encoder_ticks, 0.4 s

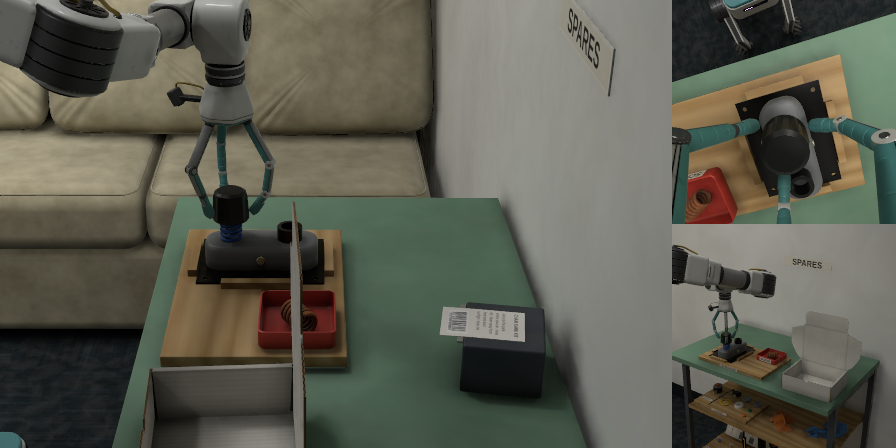R joints 72 25 -95 100 71 -81 38, 539 -19 127, 0 0 -100, 77 64 0, 65, tips 0 -38 199, 33 19 199, -34 20 200. Torso joints 489. Base. Camera 557 -1605 862, 9 90 -44, 100 -9 1
2869,2335,972,3190,2861,1125,2476,65,0,-38,199,33,19,199,-34,20,200,489,0,0,2048

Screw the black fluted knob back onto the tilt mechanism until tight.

2920,2330,910,3186,2901,1171,1804,65,0,-39,199,34,19,199,-34,20,200,488,0,0,2048
